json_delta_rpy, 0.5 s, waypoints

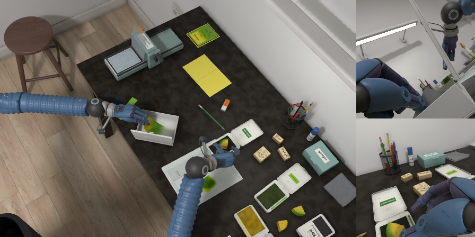R 1054 -75 85, 52 53 -67, 72 -70 0, 39, tips 15 3 143, 15 79 142, 6 35 81, -9 32 71. L 851 215 37, 60 -58 -56, -40 39 -83, 0, tips 16 -33 144, 15 -45 143, 7 -38 72, -9 -36 58. Camera 471 -495 1568, 29 38 -88, 83 -55 4

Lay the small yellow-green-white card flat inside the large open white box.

{"right": {"position": {"x": 0.0, "y": 0.3, "z": 0.0}, "thumb": {"thumb_x": -0.3, "thumb_y": -0.1, "thumb_z": -0.2}, "index": {"index_x": 0.0, "index_y": 0.1, "index_z": 0.0}, "middle": {"middle_x": 0.1, "middle_y": -0.3, "middle_z": 0.4}, "ring": {"ring_x": 0.5, "ring_y": -0.2, "ring_z": 0.0}}, "left": {"position": {"x": -5.9, "y": 5.6, "z": 5.6}, "grip": 0.07, "thumb": {"thumb_x": -1.5, "thumb_y": 9.4, "thumb_z": 1.1}, "index": {"index_x": 0.5, "index_y": -14.9, "index_z": -0.3}, "middle": {"middle_x": -0.2, "middle_y": 2.1, "middle_z": 4.6}, "ring": {"ring_x": 0.1, "ring_y": 3.5, "ring_z": 12.1}}}
